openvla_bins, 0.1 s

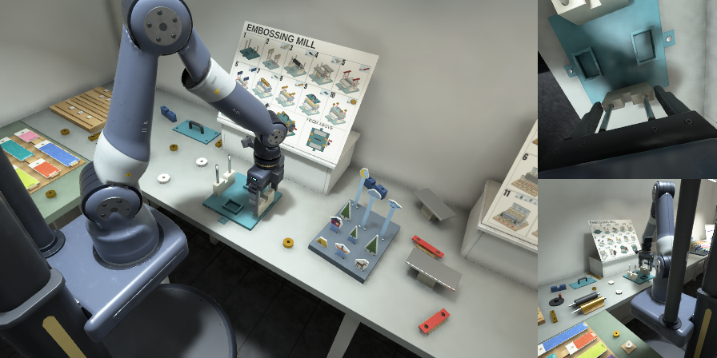R -13 49 932, -6 75 66, 53 -54 65, 93. Base. Camera 702, 5 -75 -66

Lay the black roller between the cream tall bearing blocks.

129 123 124 128 128 128 216 128 128 128
